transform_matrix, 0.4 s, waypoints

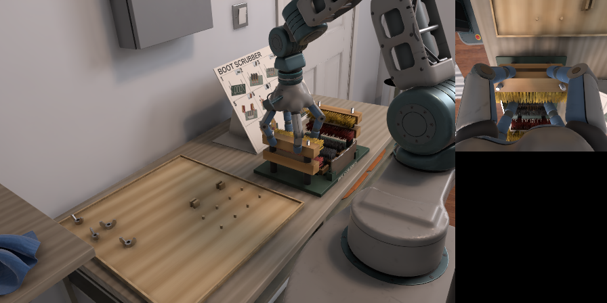R 406 -290 130, -1 -6 -100, 67 -75 4, 87, tips 0 -52 157, 53 0 157, 0 54 157, -54 0 157. Base. Camera -45 499 584, 58 -67 -47, -78 -62 -8
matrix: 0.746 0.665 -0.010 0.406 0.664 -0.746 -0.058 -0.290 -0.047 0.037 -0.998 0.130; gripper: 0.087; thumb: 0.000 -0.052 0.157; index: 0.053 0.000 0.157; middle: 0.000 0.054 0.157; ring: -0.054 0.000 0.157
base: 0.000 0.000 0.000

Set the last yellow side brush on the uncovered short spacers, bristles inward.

matrix: 0.747 0.665 -0.009 0.406 0.663 -0.746 -0.059 -0.290 -0.046 0.038 -0.998 0.128; gripper: 0.072; thumb: 0.000 -0.039 0.155; index: 0.032 -0.001 0.153; middle: -0.002 0.032 0.153; ring: -0.032 -0.001 0.153
